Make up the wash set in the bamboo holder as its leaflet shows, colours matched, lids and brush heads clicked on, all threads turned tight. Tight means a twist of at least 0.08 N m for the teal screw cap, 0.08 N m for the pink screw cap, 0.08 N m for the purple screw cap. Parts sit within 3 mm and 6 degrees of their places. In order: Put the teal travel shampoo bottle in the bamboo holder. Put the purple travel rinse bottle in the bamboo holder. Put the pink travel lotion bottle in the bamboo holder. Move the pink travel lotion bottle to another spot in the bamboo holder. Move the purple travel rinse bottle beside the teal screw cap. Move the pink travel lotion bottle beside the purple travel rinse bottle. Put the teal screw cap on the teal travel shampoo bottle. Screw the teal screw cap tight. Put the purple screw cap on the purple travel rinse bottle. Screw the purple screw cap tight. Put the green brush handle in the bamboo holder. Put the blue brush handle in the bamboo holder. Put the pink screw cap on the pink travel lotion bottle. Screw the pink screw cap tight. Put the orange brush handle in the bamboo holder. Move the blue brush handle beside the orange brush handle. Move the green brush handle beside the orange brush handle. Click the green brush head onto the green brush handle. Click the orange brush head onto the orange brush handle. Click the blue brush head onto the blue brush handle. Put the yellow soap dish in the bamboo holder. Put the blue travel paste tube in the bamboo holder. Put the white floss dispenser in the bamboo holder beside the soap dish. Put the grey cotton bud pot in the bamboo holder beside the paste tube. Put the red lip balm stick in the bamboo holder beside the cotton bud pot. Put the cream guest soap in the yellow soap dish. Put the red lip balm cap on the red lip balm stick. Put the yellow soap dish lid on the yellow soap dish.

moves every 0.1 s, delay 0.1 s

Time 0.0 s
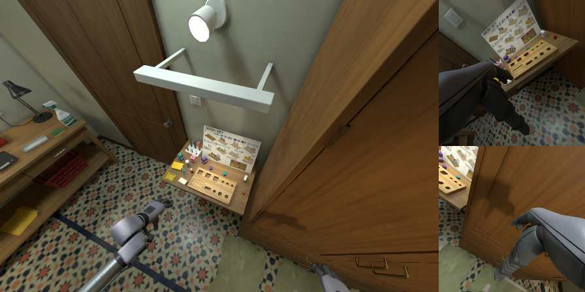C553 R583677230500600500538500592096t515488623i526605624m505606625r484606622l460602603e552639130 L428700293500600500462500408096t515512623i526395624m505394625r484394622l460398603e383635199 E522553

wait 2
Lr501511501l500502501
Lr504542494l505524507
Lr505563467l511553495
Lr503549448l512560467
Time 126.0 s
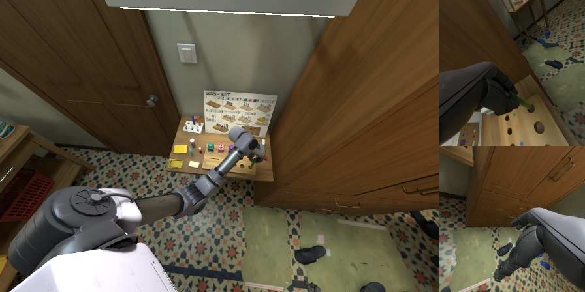C561 R575688192500600500572500570096t515488623i526605624m505606625r484606622l460602603e503629116 L546675330502600499401502510008t515466624i521442625m505443625r488458556l472460551e473639274 E545560

hold
L498501501
L497501501
L497503501
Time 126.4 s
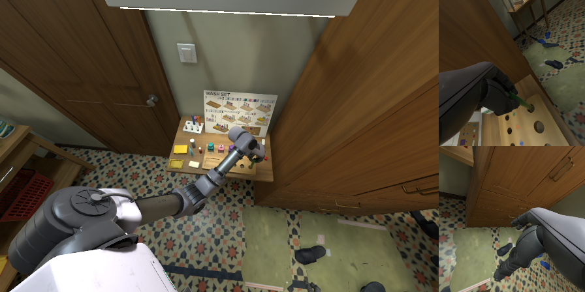C561 R575688192500600500572500570096t515488623i526605624m505606625r484606622l460602603e503629116 L546675331502600498401502510008t515466624i521442625m505443625r488458556l472460551e473639274 E545560

L499504500
L500505500
L500505500
L500505500
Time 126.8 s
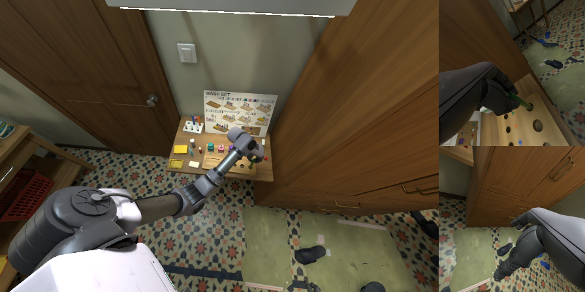C561 R575688192500600500572500570096t515488623i526605624m505606625r484606622l460602603e503629116 L545677331502600498401502510008t515466624i521442625m505443625r488458556l472460551e472639274 E545560

L500505500
L500505500
L500506500
L500506500
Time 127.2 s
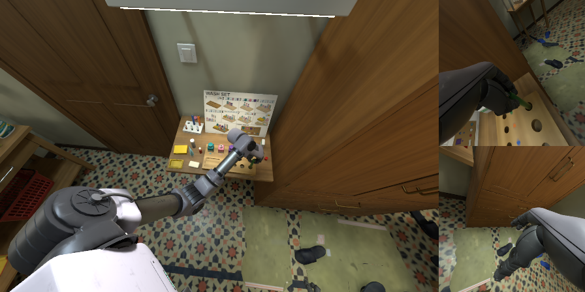C561 R575688192500600500572500570096t515488623i526605624m505606625r484606622l460602603e503629116 L545679331502600498401502510008t515466624i521442625m505443625r488458556l472460551e472639274 E545560

L500506500
L500505500
L500505500t500488496r500499500
L500505500
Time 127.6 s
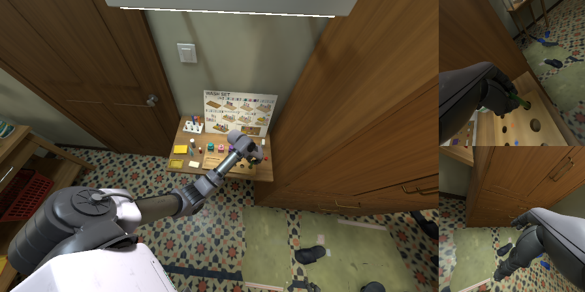C561 R575688192500600500572500570096t515488623i526605624m505606625r484606622l460602603e503629116 L545681330502600498401502510008t515466624i521442625m505443625r488458556l472460551e471639274 E545560

L500505500
L500504500
hold
hold
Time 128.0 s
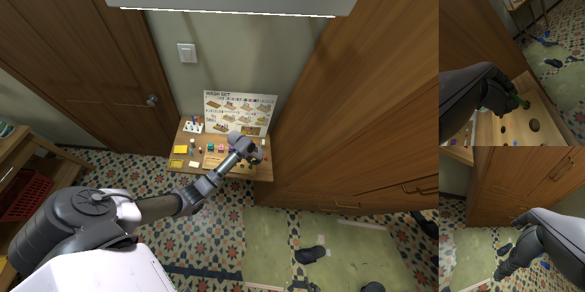C561 R575688192500600500572500570096t515488623i526605624m505606625r484606622l460602603e503629116 L546683331502600498401502510008t514466624i521442625m505443625r488457556l472460551e471640274 E545560

hold
Lt501494498i500503499m500504498
Lt500500501i500501500m500501500
Lt500501500i500499500m500499500
hold
Lt500500499i500498500m500498500
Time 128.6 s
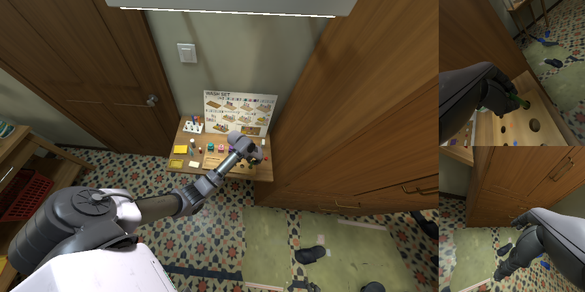C561 R575688192500600500572500570096t515488623i526605624m505606625r484606622l460602603e503629116 L546683331502600498401502510011t514468625i521441625m505443625r488457556l472460551e471640274 E545560

Lt500501500m500498500
Lt500505500i501494500m500494500
Lm500493500r500502504l500501504
Lr500501505l501503505
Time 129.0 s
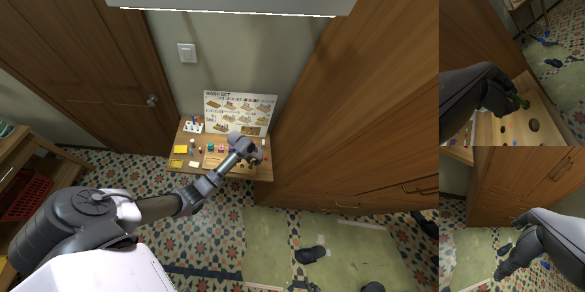C561 R575688192500600500572500570096t515488623i526605624m505606625r484606622l460602603e503629116 L545683330502600498401502510018t514471624i522437625m505438625r488457556l472460551e471640274 E545560

Lt501500500i500498500r500501505l501502506
L500498501r500501505l500501505
L500487501r500501505
L497475501501499500500t500501500i500498500m500498500r500501504l500500502
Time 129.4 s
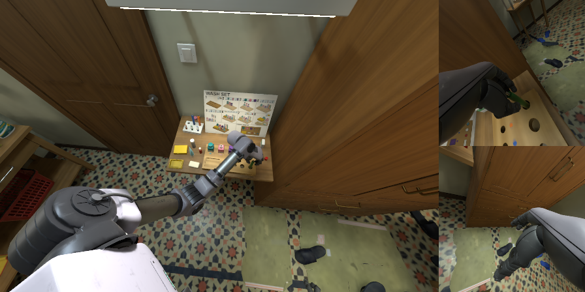C561 R575688192500600500572500570096t515488623i526605624m505606625r484606622l460602603e503629116 L545683331502600498401502510023t515472624i522434625m505434625r489459563l473462558e471640274 E545560

L484468502500495500500r500501502
L467469504500492500500i500499500
L450479507500489500500t500501500
L438489509500486500500
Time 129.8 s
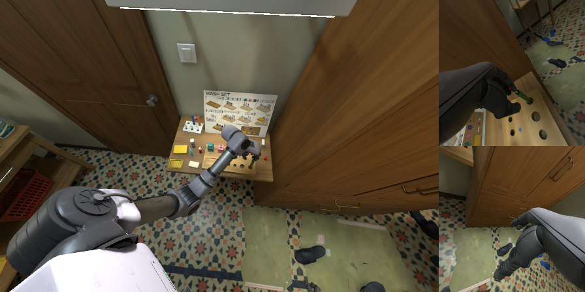C561 R575688192500600500572500570096t515488623i526605624m505606625r484606622l460602603e503629116 L537670332502600500400502502026t515473624i522432625m505432625r489460566l473462559e467641273 E545560

L433497510499485501500
L433499514499485501500
L437498522499485500500
L441498529500485500500
